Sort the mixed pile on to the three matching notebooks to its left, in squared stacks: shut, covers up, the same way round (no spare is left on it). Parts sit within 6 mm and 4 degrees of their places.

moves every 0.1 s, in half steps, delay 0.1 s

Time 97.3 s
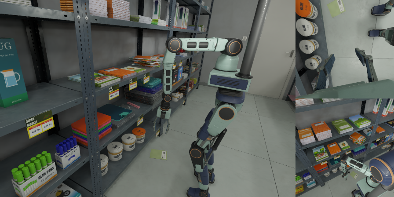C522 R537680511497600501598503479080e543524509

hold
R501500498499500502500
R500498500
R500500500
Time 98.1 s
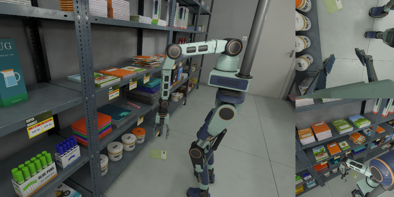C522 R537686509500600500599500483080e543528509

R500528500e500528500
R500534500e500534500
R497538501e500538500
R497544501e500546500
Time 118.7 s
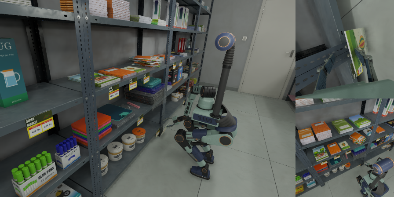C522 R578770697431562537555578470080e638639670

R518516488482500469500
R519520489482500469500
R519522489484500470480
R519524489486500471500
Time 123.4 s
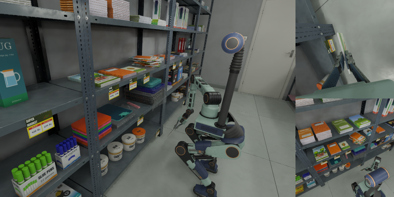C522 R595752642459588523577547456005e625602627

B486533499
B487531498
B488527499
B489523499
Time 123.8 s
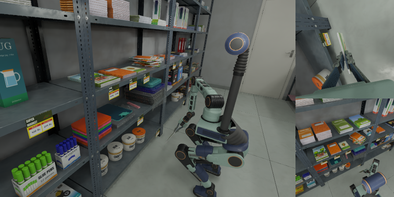C522 R594752627459588523577547456005e624602612

B491520499
B493517499
B495512500
B497507500
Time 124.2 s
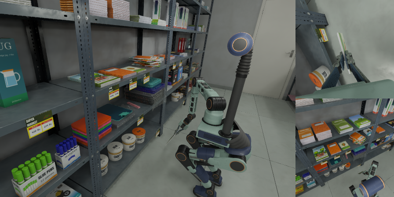C522 R593752618459588523576547456005e623602604

hold
hold
hold
R500498500
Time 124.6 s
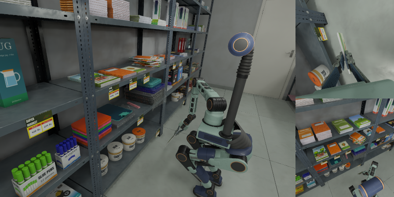C522 R593752617459588523577547456005e623602604

R500492500e500492500
R500486500e500486500
R500480500e500480500
R500474500e500474500
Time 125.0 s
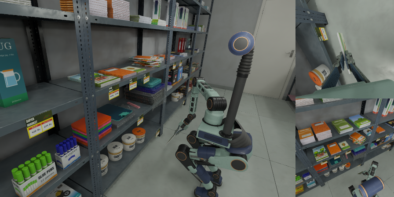C522 R593750617459588523577547456005e623599604

R500468500e500468500
R500462500e500462500
R500456500e500456500
R500452500e503452499
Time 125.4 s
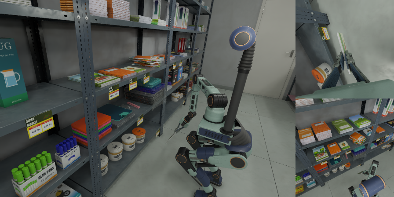C522 R593742617459588523576547456005e623590603

R500450500e503450499
R500454500e501454498
R500462500e500462500
R500464500e502464501
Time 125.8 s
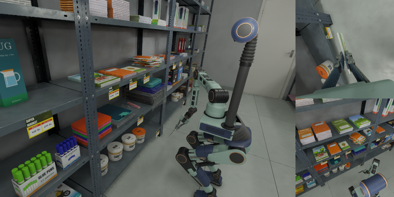C522 R593731617459588523577547456005e623580603

R500458500e502458501
R500456500e500456500
R500456500e500456500
R500456500e500456500
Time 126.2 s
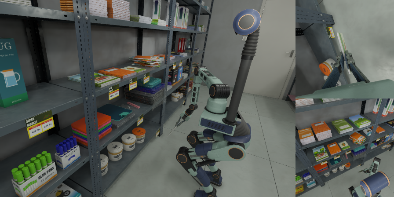C522 R593722617459588523577547456005e623571603

R500456500e502456501
R500456500e503456499
R500462500e500462500
R500464500e500464500
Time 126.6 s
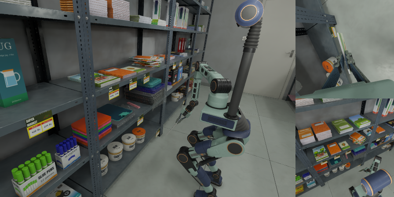C522 R593713617459588523577547456005e623562603

R500462500e502462501
R500456500e503456499
R500460500e500460500
R500464500e500464500
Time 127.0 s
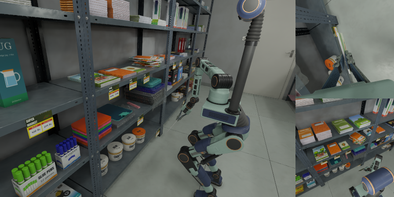C522 R593704617459588523576547456005e623553603

R500466500e500466500
R502468501e500468500
R500468500e500468500
R500464500e502464501
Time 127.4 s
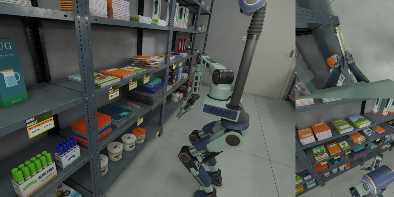C522 R593697617459588523577547456005e623546603

R500458500e502458501
R500460500e502460501
R500458500e500458500
R500460500e500460500
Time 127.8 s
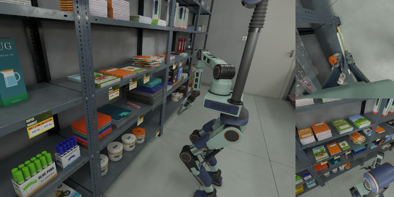C522 R593687617459588523576547456005e623537603

R500458500e500458500
R500456500e500456500
R500458500e500458500
R500460500e502460501
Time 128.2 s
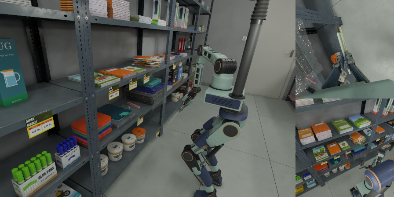C522 R593678617459588523577547456005e623527603

R500458500e502458501
R500456500e500456500
R500456500e500456500
R500458500e500458500
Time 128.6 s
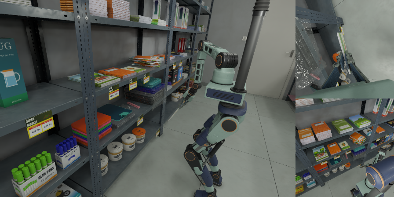C522 R593669617459588523576547456005e623518603

R500458500e502458501
R500456500e503456499
R500458500e500458500
R500462500e500462500
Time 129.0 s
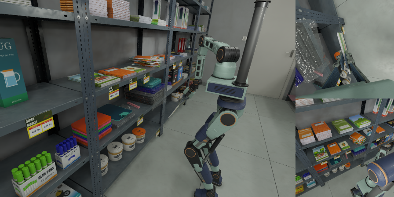C522 R593660617459588523576547456005e623509603

R500468500e502466501
R500472500e499472502
R500478500e499478502
R500484500
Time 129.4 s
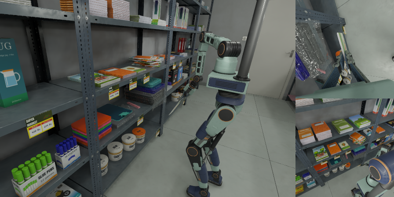C522 R593653617459588523576547456005e623503604

Re500492500
hold
hold
hold
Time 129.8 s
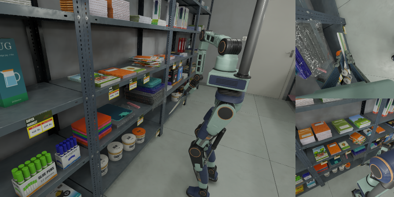C522 R593652617459588523577547456005e623502604

hold
R472482462502502501500
R446468426501506503500
R437464410500510500500
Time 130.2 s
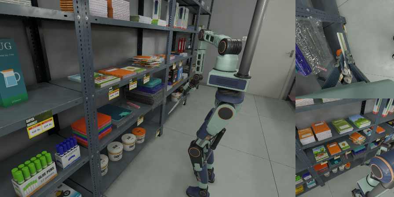C522 R587649609459588525575548454005e616499602

R437464410499510502500
R437464410501510503500e417482469
R438464413501510503500e416484463
R438464413499510502500
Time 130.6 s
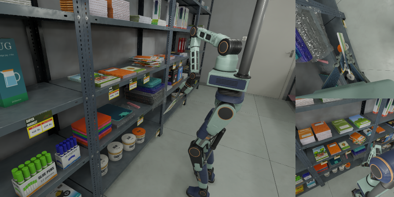C522 R574640590461587529571549449005e596495595

R440466414499510502500
R440464414501510503500
R438462413501512503500
R440460414501512503500
